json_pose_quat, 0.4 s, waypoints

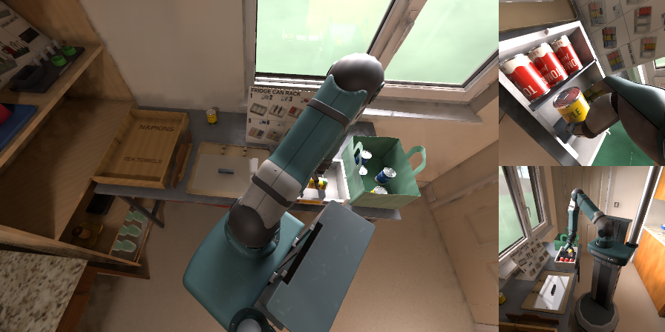R 9 -403 917, -45 10 -89, 54 -76 -36, 47, tips 16 16 124, 21 78 126, 4 79 125. Base. Head -52 58. Camera -18 118 1742, 32 -42 -85, -79 -61 0
{"arm": {"position": [0.009, -0.403, 0.917], "rotation": [0.124, -0.916, -0.323, 0.201], "gripper": 0.047, "thumb": [0.016, 0.016, 0.124], "index": [0.021, 0.078, 0.126], "middle": [0.004, 0.079, 0.125]}, "base": [0.000, 0.000, 0.000], "head": [-0.910, 1.014]}

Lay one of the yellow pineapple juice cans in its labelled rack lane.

{"arm": {"position": [0.010, -0.402, 0.905], "rotation": [0.106, -0.919, -0.317, 0.208], "gripper": 0.032, "thumb": [0.018, 0.048, 0.116], "index": [0.021, 0.056, 0.121], "middle": [0.004, 0.067, 0.123]}}
